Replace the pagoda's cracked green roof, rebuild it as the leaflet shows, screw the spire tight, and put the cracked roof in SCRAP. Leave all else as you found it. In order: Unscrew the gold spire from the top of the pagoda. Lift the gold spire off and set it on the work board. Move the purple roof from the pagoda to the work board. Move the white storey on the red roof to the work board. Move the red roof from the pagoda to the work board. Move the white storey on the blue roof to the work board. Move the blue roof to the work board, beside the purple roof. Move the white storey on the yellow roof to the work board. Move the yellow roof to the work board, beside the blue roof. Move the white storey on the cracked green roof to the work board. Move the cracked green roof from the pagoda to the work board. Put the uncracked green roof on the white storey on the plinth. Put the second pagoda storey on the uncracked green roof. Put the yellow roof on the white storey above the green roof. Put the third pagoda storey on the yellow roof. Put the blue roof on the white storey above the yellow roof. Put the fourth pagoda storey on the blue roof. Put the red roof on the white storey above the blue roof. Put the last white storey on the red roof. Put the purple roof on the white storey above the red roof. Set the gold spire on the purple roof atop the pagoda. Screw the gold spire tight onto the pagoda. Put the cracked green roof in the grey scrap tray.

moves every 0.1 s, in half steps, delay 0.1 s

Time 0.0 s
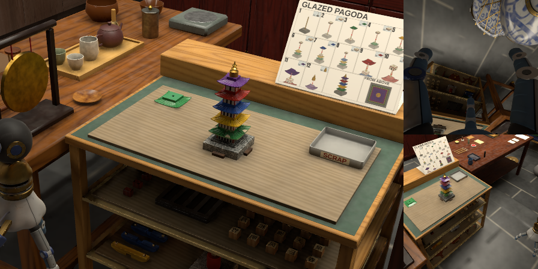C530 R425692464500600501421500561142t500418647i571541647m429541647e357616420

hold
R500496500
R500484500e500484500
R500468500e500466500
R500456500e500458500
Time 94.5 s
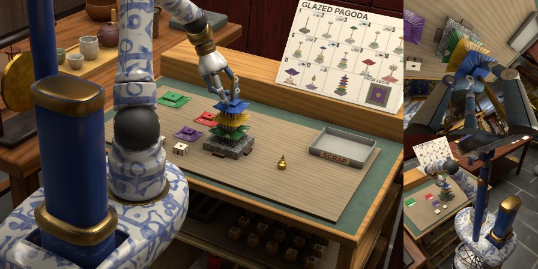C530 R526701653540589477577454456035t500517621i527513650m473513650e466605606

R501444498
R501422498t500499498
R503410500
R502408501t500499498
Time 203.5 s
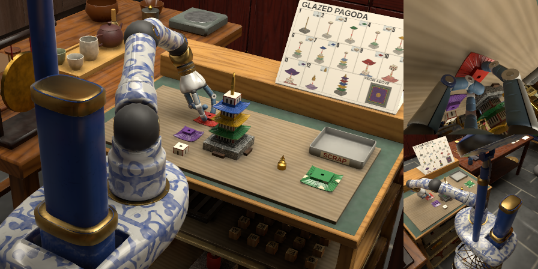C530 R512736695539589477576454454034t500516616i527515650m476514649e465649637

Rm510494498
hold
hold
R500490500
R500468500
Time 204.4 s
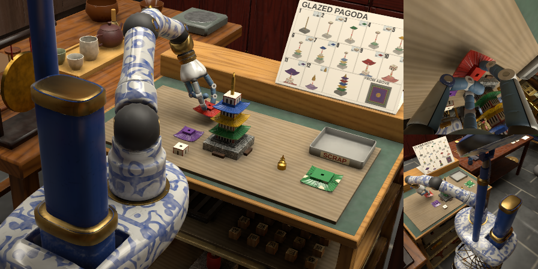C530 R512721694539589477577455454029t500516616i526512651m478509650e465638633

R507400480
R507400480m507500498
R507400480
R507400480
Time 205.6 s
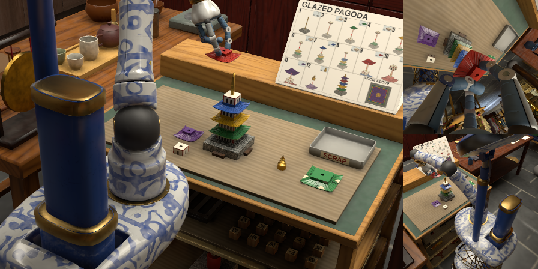C530 R520668669540589478577455455029t500516616i526512651m478509650e465606608

R521512429
R513508451
R508504475499500502500
hold
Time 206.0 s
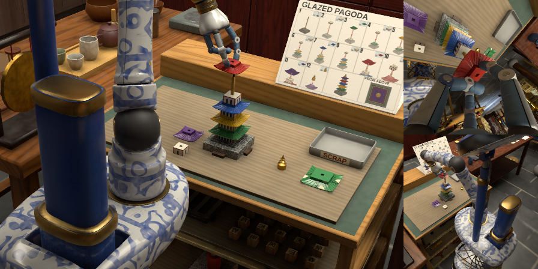C530 R526670653540589478577454455029t500516616i526512651m478509650e466598595

R500500500
hold
R500500500498500499500
R501504498496498499500
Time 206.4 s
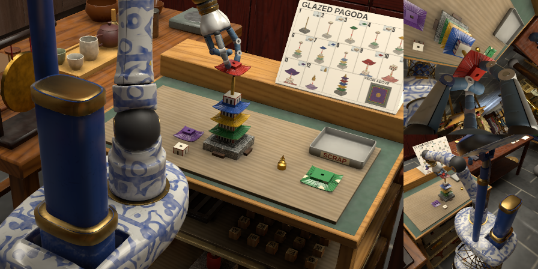C530 R526670652539589477577455455029t500516616i526512651m478509650e466598595

R501510498494496498500
R503516497494496498500
R501520498494496498500
R501524498
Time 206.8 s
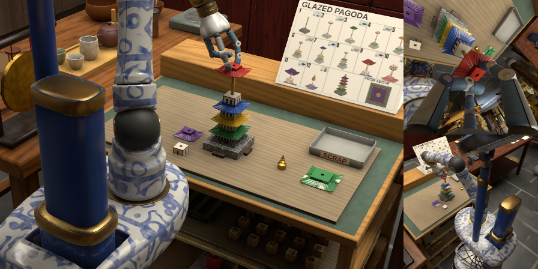C530 R526672652541588475577452459029t500516616i526512651m478509650e466599597

R500526500
R498524499
R500522500
R498514499
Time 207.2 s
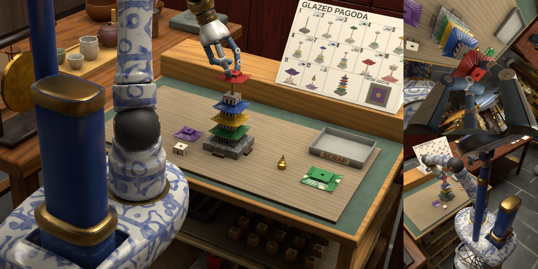C530 R526678652542587474578451460030t500516616i526512651m478510649e465600599

R500504497
hold
hold
R500514500
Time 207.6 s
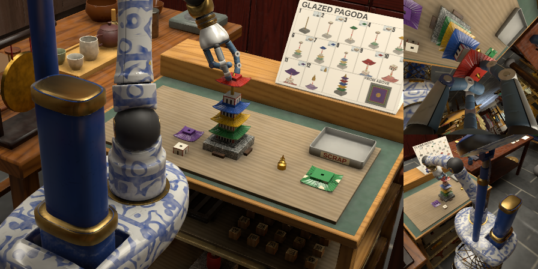C530 R526680652542587474578451460030t500516616i527512651m479510649e465600599

R498528499
R498538499
R498540499
R498532499
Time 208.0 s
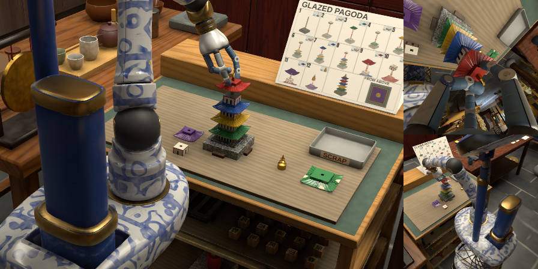C530 R526685652542587474578451460030t500516616i527512651m479510649e465602601

R498522499m507498498
R498512499m508497498
Rm509496498
hold
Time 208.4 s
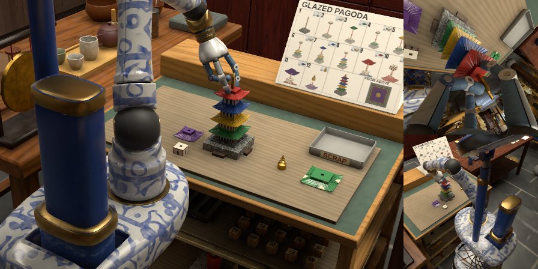C530 R526690652542587474577451460030t500516616i527513651m479510650e465603603

Rm508497498
Ri499500500m492505500
Ri499500500
Rm493505499
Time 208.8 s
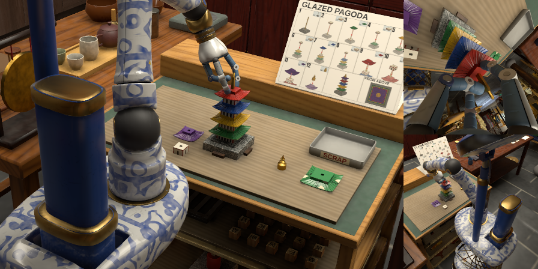C530 R526690652542587474577451460030t500516616i527513651m479510650e465603603

Ri499499500m494504500
Rm499501501
Ri498498499m500499501
Ri497497499m502498500
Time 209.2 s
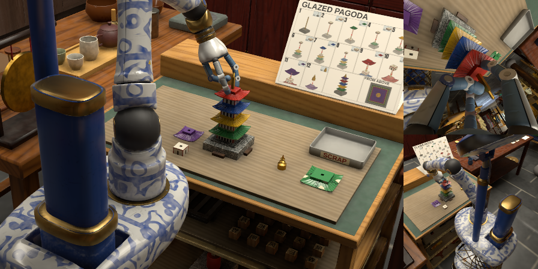C530 R526690652542587474577451460037t500516616i528514651m471515650e465603603

Ri496497499
Ri495496499
R500502500
Ri494496499
hold
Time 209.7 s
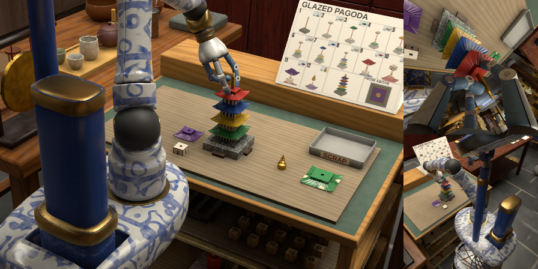C530 R526690652542587474577451460035t500516616i527513651m472513650e465603603

hold
R493484502i495496498
R484466507
R459462523i496499498
R435470539i503504499m500501499
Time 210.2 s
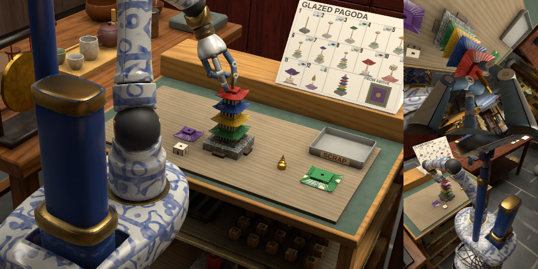C530 R525687653542587474577451460032t500516616i523510650m472513650e464602602

R418492543i505506499m499503498
R416514534i506506498m498503498
R431544507502500501500m498503498
R447570482
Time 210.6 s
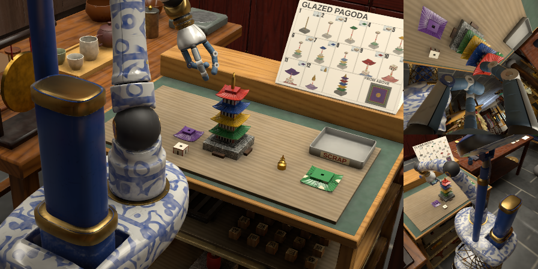C530 R508685661542587474577451460035t500516616i526514648m472515648e459604603

R460584463503500503500i502502499
R466586460504502501500
R468586460504500501500
R468586460503500503500
